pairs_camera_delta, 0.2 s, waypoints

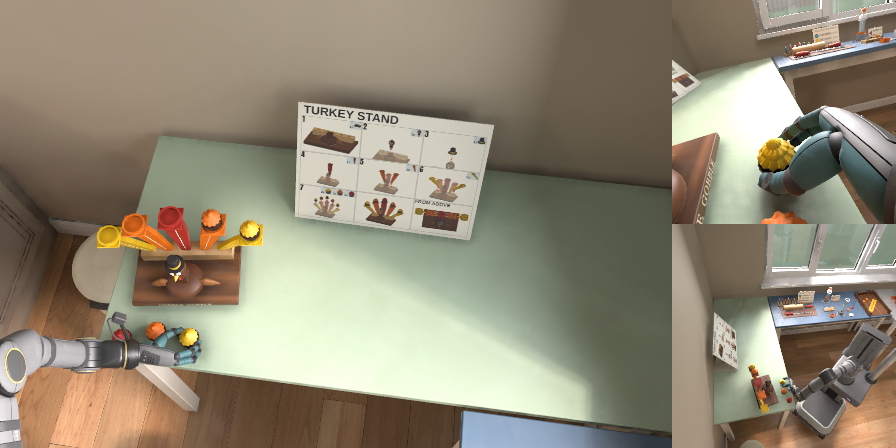R -325 251 1497, 51 -34 79, 79 54 -28, 39, tips 13 14 105, 18 65 105, 3 65 106. Base. Camera 1474, -2 -43 -90

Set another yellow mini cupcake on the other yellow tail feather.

grip=-2 thumb thumb_x=+0 thumb_y=+1 thumb_z=+0 index index_x=+0 index_y=+0 index_z=+0 middle middle_x=+0 middle_y=-1 middle_z=-1 | base forward=+0 left=+0 turn_left=+0.0
